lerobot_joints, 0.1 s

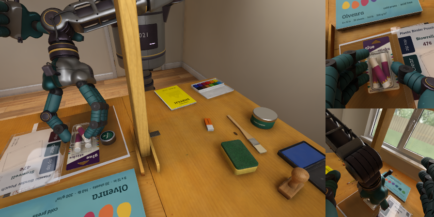R joints 70 39 3 122 79 77 -109, 528 -444 319, 85 53 -7, 52 -78 35, 202, tips 0 -119 232, 37 116 235, 0 116 235, -37 116 235. L joints -8 110 62 71 -140 77 173, 732 -400 48, 59 -3 -81, -19 -98 -10, 60, tips 0 44 231, 37 -38 234, 0 -44 235, -37 -41 234. Torso joints 185. Camera 1204 -286 413, -77 28 -58, 36 93 -2
{"right_j1.pos": 69.7, "right_j2.pos": 38.9, "right_j3.pos": 3.0, "right_j4.pos": 122.3, "right_j5.pos": 78.5, "right_j6.pos": 76.8, "right_j7.pos": -108.9, "right_grip.pos": 100, "right_thumb_x.pos": 0.0, "right_thumb_y.pos": -119.1, "right_thumb_z.pos": 232.0, "right_index_x.pos": 36.8, "right_index_y.pos": 116.3, "right_index_z.pos": 234.7, "right_middle_x.pos": 0.0, "right_middle_y.pos": 116.4, "right_middle_z.pos": 234.7, "right_ring_x.pos": -36.8, "right_ring_y.pos": 116.4, "right_ring_z.pos": 234.7, "left_j1.pos": -7.8, "left_j2.pos": 109.6, "left_j3.pos": 61.9, "left_j4.pos": 71.2, "left_j5.pos": -140.2, "left_j6.pos": 77.2, "left_j7.pos": 173.0, "left_grip.pos": 30, "left_thumb_x.pos": 0.0, "left_thumb_y.pos": 44.3, "left_thumb_z.pos": 231.3, "left_index_x.pos": 36.8, "left_index_y.pos": -38.0, "left_index_z.pos": 233.7, "left_middle_x.pos": 0.0, "left_middle_y.pos": -43.7, "left_middle_z.pos": 235.0, "left_ring_x.pos": -36.8, "left_ring_y.pos": -41.0, "left_ring_z.pos": 234.3, "t1.pos": 184.7}

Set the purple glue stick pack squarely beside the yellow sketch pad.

{"right_j1.pos": 69.7, "right_j2.pos": 38.9, "right_j3.pos": 3.0, "right_j4.pos": 122.3, "right_j5.pos": 78.5, "right_j6.pos": 76.8, "right_j7.pos": -108.9, "right_grip.pos": 100, "right_thumb_x.pos": 0.0, "right_thumb_y.pos": -119.0, "right_thumb_z.pos": 232.1, "right_index_x.pos": 36.8, "right_index_y.pos": 116.3, "right_index_z.pos": 234.7, "right_middle_x.pos": 0.0, "right_middle_y.pos": 116.3, "right_middle_z.pos": 234.7, "right_ring_x.pos": -36.8, "right_ring_y.pos": 116.3, "right_ring_z.pos": 234.7, "left_j1.pos": -7.8, "left_j2.pos": 109.6, "left_j3.pos": 61.9, "left_j4.pos": 71.3, "left_j5.pos": -140.3, "left_j6.pos": 77.2, "left_j7.pos": 173.0, "left_grip.pos": 22, "left_thumb_x.pos": 0.0, "left_thumb_y.pos": 35.1, "left_thumb_z.pos": 229.4, "left_index_x.pos": 36.9, "left_index_y.pos": -36.2, "left_index_z.pos": 233.2, "left_middle_x.pos": 0.0, "left_middle_y.pos": -34.6, "left_middle_z.pos": 233.0, "left_ring_x.pos": -36.9, "left_ring_y.pos": -35.0, "left_ring_z.pos": 233.3, "t1.pos": 184.7}
